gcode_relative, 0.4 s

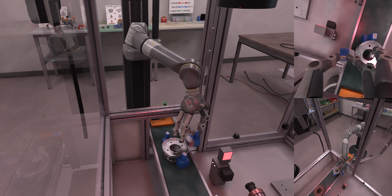R 858 123 112, 26 10 -96, 19 -98 -5, 14, tips 0 -19 174, 30 97 176, 0 18 177, -30 94 177. Base. Camera 1516 -245 695, -85 18 -50, 21 98 -1

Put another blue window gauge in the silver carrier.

G91 G1 X0.5 Y-2.2 Z-26.6 A-0.1 B0.1 C0.0 S0.0
